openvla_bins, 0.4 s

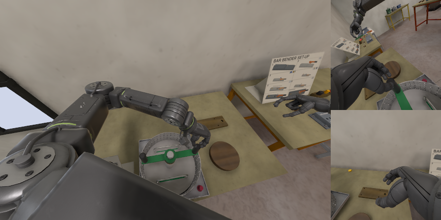R 493 -1 468, -64 49 59, -2 -78 62, 45, tips 12 11 105, 20 68 105, 5 68 105, -8 34 55, -18 33 50. L 136 140 445, 4 79 61, -98 14 -11, 13, tips 13 -24 104, 20 -50 106, 5 -50 106, -9 -34 55, -18 -33 50. Base. Head 21 52. Camera 724, 0 -62 -78

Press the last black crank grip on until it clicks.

128 128 128 128 128 128 140 128 128 128 128 128 128 128 128 128 128 128 128 128 128 128 128 129 129 128 128 128 0 128 124 128 128 132 127 128 132 127 128 128 128 128 128 128 128 128 128 128 128
